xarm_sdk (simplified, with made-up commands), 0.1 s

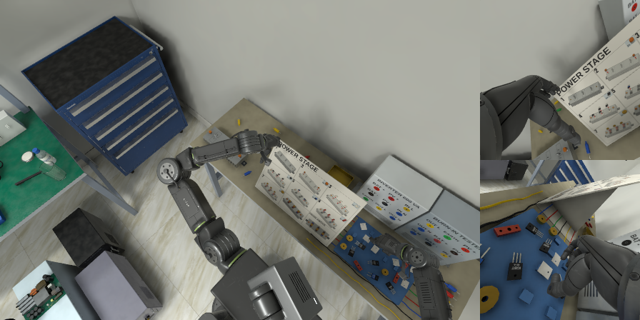R 534 -198 47, 12 1 -99, 0 100 1, 18, tips 14 18 90, 14 60 91, 5 37 62, -8 34 55, -18 33 50. L 448 330 312, 0 0 -100, -100 0 0, 81, tips 13 10 103, 18 -89 104, 3 -90 105, -11 -90 102, -24 -88 86. Base. Camera 47 17 1211, 29 37 -88, 70 -71 -7
right.set_servo_cartesian([534.1, -198.2, 47.1, 179.6, 6.6, 179.7])
right.set_gripper_position(193)
right.move_thumb(13.8, 17.6, 90.2)
right.move_index(14.0, 60.3, 91.3)
right.move_middle(5.2, 36.7, 62.3)
right.move_ring(-8.2, 33.8, 55.3)
right.move_little(-17.7, 32.6, 50.0)
left.set_servo_cartesian([448.4, 330.4, 312.4, 179.9, -0.1, -90.0])
left.set_gripper_position(850)
left.move_thumb(12.6, 10.4, 103.3)
left.move_index(17.7, -89.1, 104.2)
left.move_middle(3.4, -89.5, 105.2)
left.move_ring(-10.5, -90.1, 102.1)
left.move_little(-23.7, -87.9, 85.7)
base.move(0.0, 0.0, 0.0)

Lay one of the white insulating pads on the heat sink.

right.set_servo_cartesian([537.6, -200.0, 45.9, 180.0, 7.1, 180.0])
right.set_gripper_position(199)
right.move_thumb(13.6, 17.2, 90.5)
right.move_index(14.1, 61.1, 91.9)
right.move_middle(5.2, 36.8, 62.9)
right.move_ring(-8.2, 33.9, 55.1)
right.move_little(-17.9, 32.6, 50.4)
left.set_servo_cartesian([448.3, 330.6, 312.4, 179.8, -0.1, -90.0])
base.move(0.0, 0.1, 0.0)
